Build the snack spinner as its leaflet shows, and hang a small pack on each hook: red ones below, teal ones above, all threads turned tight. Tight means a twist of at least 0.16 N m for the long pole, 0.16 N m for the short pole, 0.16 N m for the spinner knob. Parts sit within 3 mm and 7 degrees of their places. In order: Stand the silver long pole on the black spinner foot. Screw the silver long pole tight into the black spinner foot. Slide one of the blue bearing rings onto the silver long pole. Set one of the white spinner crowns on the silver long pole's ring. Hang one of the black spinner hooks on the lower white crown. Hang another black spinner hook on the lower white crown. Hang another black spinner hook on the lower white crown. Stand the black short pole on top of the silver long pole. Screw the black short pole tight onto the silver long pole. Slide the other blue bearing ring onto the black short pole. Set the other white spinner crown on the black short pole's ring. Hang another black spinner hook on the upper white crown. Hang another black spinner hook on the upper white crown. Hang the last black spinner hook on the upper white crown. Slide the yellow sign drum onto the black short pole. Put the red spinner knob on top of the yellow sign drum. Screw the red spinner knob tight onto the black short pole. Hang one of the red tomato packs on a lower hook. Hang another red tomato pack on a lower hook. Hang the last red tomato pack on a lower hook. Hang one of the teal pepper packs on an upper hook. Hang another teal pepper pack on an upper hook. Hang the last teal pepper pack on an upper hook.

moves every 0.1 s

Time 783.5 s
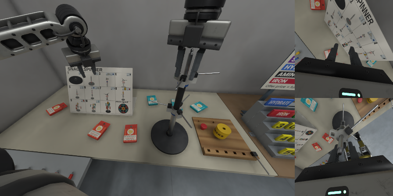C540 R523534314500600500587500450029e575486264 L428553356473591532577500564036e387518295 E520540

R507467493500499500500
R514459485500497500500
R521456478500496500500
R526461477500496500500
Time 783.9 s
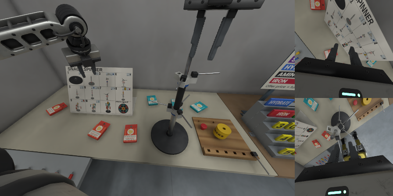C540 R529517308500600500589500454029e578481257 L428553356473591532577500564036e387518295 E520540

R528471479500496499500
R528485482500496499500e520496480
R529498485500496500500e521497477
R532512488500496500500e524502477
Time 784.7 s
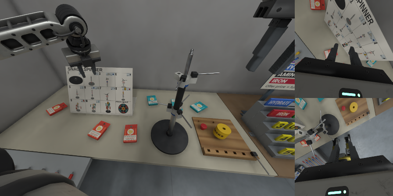C540 R557525296501600501594500466029e600486241 L428553356473591532577500564036e387518295 E520540

R535551498500496500500
R535552498500496500500
R535551498500496500500
R535551498500496500500
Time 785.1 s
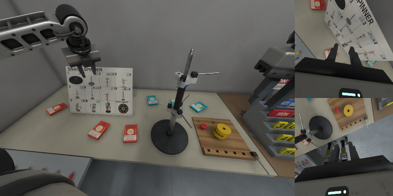C540 R573548296500600501596500472029e612500235 L428553356473591532577500564036e387518295 E520540

R535551497501495499500
R535551497501495499500
R535551498500496500500
R535552498500496500500
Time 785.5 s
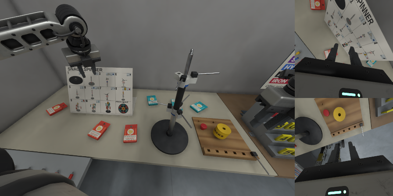C540 R588571294500600502598500479029e619513229 L428553356473591532577500564036e387518295 E520540

R535552498501496499500
R535551498501496499500e505518492
R535550498501496500500e504516493
R534549498501496500500e503518497
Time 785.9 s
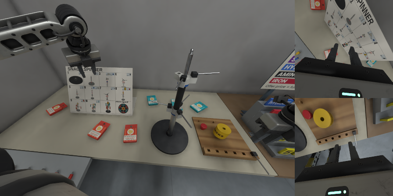C540 R604594294500600502599500485029e622522224 L428553356473591532577500564036e387518295 E520540

R531546498500496500500e502516499
R523534499e501512501
R515520499501498499500e500505502
R507509500501499499500e500501500
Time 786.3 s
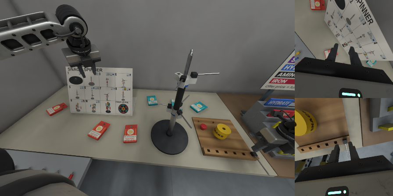C540 R614610293500600503600500490029e622527225 L428553356473591532577500564036e387518295 E520540

Re500501500
hold
hold
hold
R500504499
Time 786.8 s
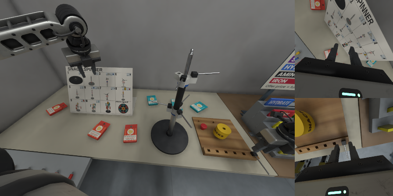C540 R615610293501600503600500490029e622527225 L428553356473591532577500564036e387518295 E520540

R500510499
R500517499
R499521499500499501500
R499516499
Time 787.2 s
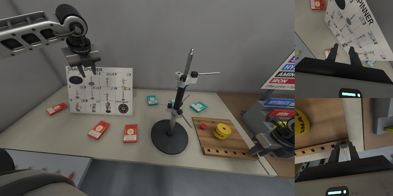C540 R615618292500600503600500491029e622530227 L428553356473591532577500564036e387518295 E520540

R500508500500500500500
R500503500
hold
hold
R500500500500500500471
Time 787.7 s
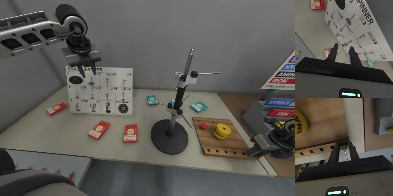C540 R615619292500600503600500491029e622531227 L428553356473591532577500564036e387518295 E520540

hold
hold
hold
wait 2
R500494500
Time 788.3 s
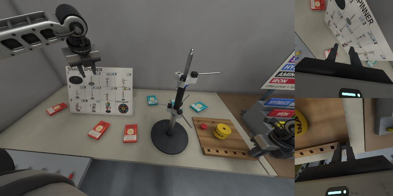C540 R615619292500600503600500491015e622531227 L428553356473591532577500564036e387518295 E520540

R500488500500499500500
R499480499500494500500
R498474499500487500500
R496470498500475500500
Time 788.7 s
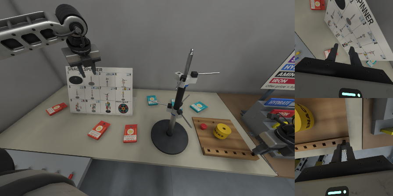C540 R614611292500600503600500501015e623528224 L428553356473591532577500564036e387518295 E520540

R494468498499463500500
R493468497499456500500
R493468497499455500500e500489493
R493469497499456500500e499488496
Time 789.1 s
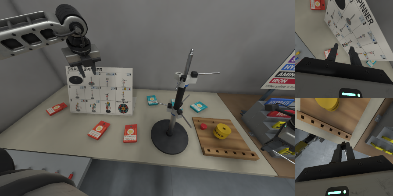C540 R611597291499600502580500559015e623524220 L428553356473591532577500564036e387518295 E520540

R494472497499460500500
R496480498499470500500
R497487499500481500500
R498494499500491500500
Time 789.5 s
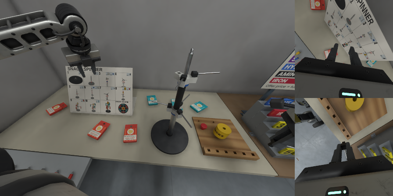C540 R609587290498600501545500590015e623521219 L428553356473591532577500564036e387518295 E520540

hold
hold
B499500501
B494500511
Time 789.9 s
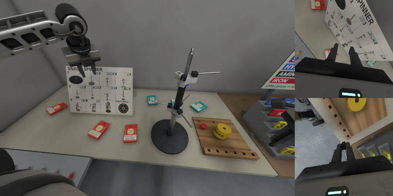C540 R609586290498600500543500590015e623521219 L428553356473591532577501564036e388518295 E520540

B484500528
R499499500 L498500499 B474499544
R498498500 L497499498 B467498554
L498499498 B467498556
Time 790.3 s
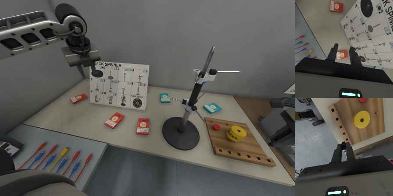C540 R609586290498600500543500590015e623521218 L428553356473591532577500564036e390518299 E520540

B471499550
B479499536
B491500517
R502501500 L503500502 B506500503
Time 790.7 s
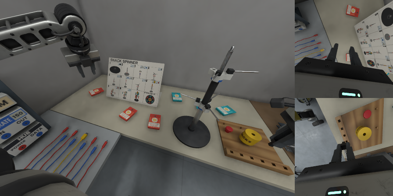C539 R609586290499600501543500590015e623521220 L428553356473591532577500564036e387519295 E520540

B522500501
B536500504
B547500506
B552500507
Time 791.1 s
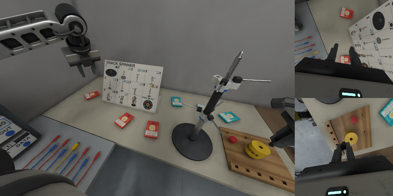C540 R609586290499600501543500590015e622521216 L428553356473591532577500564036e387518292 E520540

B550500507
B541500505
B528501504
L499499498501500500500 B513501502
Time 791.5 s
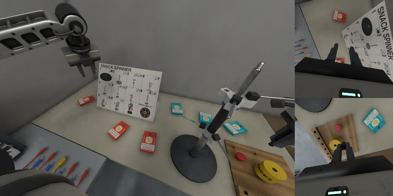C540 R609586290498600500543501590015e622521218 L428553356473591532577501564036e387518294 E520540

R499499498 L499499498
hold
hold
hold
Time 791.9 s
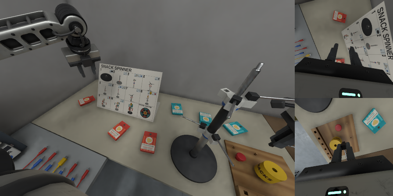C540 R609586290498600500543500590015e623521219 L428553356473591532577500564036e387518295 E520540

hold
hold
R494493503500494500500
R487485507500486500500
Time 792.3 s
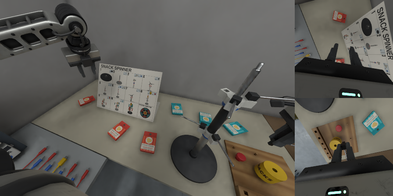C540 R607584291498600500537500593015e622521220 L428553356473591532577500564036e387518295 E520540

R477473512500475500500
R468463516500465500500
R463457518500460499500
R462456519500458500500e487477528
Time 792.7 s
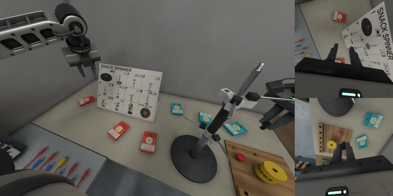C540 R593567298499600500483500599015e620515229 L428553356473591532577500564036e387518295 E520540

R462455520500458500500e483476531
R462455520500458500500e480477531
R461455520500457500500
R461455520500457500500
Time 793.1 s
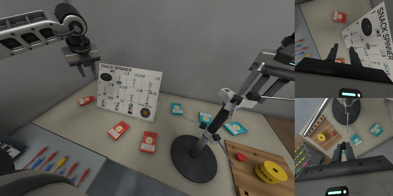C540 R576547307500600499426500567015e611504242 L428553356473591532577500564036e387518295 E520540

R461457517500457500500
R460460513501457500500
R457465503501457500500e475483519
R455472493501459500500e478484513
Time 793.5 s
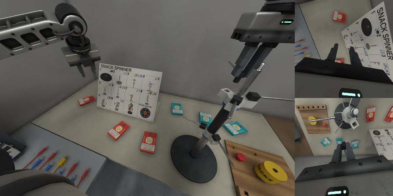C540 R557530310500600500400500508015e599497254 L428553356473591532577500564036e387518295 E520540

R459480486500465500500
R468488484500472500500
R482495490500485501500
R494499497500496501500
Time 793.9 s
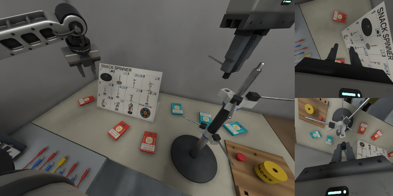C540 R546525305500600500403500474015e594494257 L428553356473591532577500564036e387518295 E520540

hold
R501500500500500500500
hold
R501502498
R502505495
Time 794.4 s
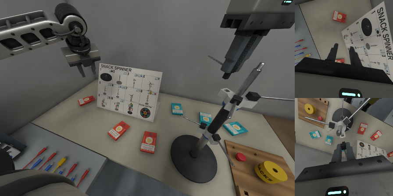C540 R546526305500600500403500474015e595494257 L428553356473591532577500564036e387518295 E520540

R504507490
R504509488
R503510491499499500500
R501509496
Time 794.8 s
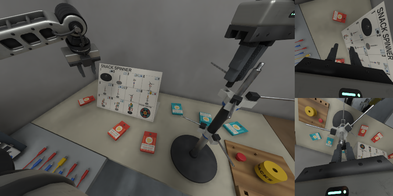C540 R547530301500600500404500473015e598496254 L428553356473591532577500564036e387518295 E520540

R500508499
R500509500
R501510500
R501509500
